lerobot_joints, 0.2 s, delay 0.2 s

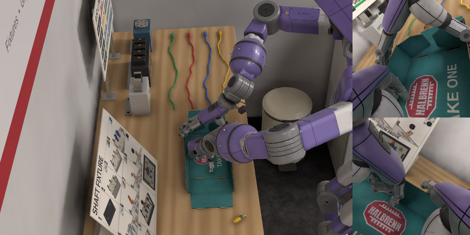R joints 111 15 -109 95 47 -57 89, 531 72 43, -1 11 -99, 98 20 2, 96, tips 15 -37 105, 27 143 97, 4 147 108, -18 145 98. L joints -57 135 49 94 99 -19 -5, 546 163 16, 1 1 -100, -69 73 0, 51, tips 13 -1 124, 13 -90 125, 6 -44 73, -10 -40 65. Torso joints 458. Base. Camera 334 1500 1498, 16 -71 -68, -99 -16 -6
{"right_j1.pos": 111.5, "right_j2.pos": 15.2, "right_j3.pos": -109.0, "right_j4.pos": 95.4, "right_j5.pos": 46.8, "right_j6.pos": -57.5, "right_j7.pos": 89.5, "right_grip.pos": 100, "right_thumb_x.pos": 15.2, "right_thumb_y.pos": -37.0, "right_thumb_z.pos": 105.3, "right_index_x.pos": 26.6, "right_index_y.pos": 143.1, "right_index_z.pos": 97.0, "right_middle_x.pos": 4.1, "right_middle_y.pos": 147.5, "right_middle_z.pos": 108.3, "right_ring_x.pos": -17.5, "right_ring_y.pos": 144.6, "right_ring_z.pos": 97.5, "left_j1.pos": -56.9, "left_j2.pos": 135.4, "left_j3.pos": 48.8, "left_j4.pos": 93.7, "left_j5.pos": 99.0, "left_j6.pos": -18.8, "left_j7.pos": -4.6, "left_grip.pos": 53, "left_thumb_x.pos": 13.3, "left_thumb_y.pos": -0.9, "left_thumb_z.pos": 124.1, "left_index_x.pos": 13.1, "left_index_y.pos": -90.4, "left_index_z.pos": 124.9, "left_middle_x.pos": 6.5, "left_middle_y.pos": -43.6, "left_middle_z.pos": 73.3, "left_ring_x.pos": -9.8, "left_ring_y.pos": -40.3, "left_ring_z.pos": 65.2, "t1.pos": 458.2, "forward.pos": 0.0, "left.pos": 0.0, "turn_left.pos": 0.0}

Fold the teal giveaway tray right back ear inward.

{"right_j1.pos": 109.8, "right_j2.pos": 15.2, "right_j3.pos": -109.8, "right_j4.pos": 95.8, "right_j5.pos": 42.4, "right_j6.pos": -57.6, "right_j7.pos": 92.1, "right_grip.pos": 100, "right_thumb_x.pos": 14.7, "right_thumb_y.pos": -36.6, "right_thumb_z.pos": 105.6, "right_index_x.pos": 26.5, "right_index_y.pos": 143.2, "right_index_z.pos": 96.8, "right_middle_x.pos": 3.4, "right_middle_y.pos": 140.8, "right_middle_z.pos": 113.8, "right_ring_x.pos": -17.5, "right_ring_y.pos": 144.7, "right_ring_z.pos": 97.4, "left_j1.pos": -59.3, "left_j2.pos": 135.1, "left_j3.pos": 49.2, "left_j4.pos": 92.8, "left_j5.pos": 99.7, "left_j6.pos": -17.7, "left_j7.pos": -6.6, "left_grip.pos": 51, "left_thumb_x.pos": 14.8, "left_thumb_y.pos": -2.9, "left_thumb_z.pos": 124.7, "left_index_x.pos": 15.4, "left_index_y.pos": -89.5, "left_index_z.pos": 125.5, "left_middle_x.pos": 6.5, "left_middle_y.pos": -43.6, "left_middle_z.pos": 72.6, "left_ring_x.pos": -9.8, "left_ring_y.pos": -40.3, "left_ring_z.pos": 64.9, "t1.pos": 456.6, "forward.pos": 0.0, "left.pos": 0.0, "turn_left.pos": 0.0}
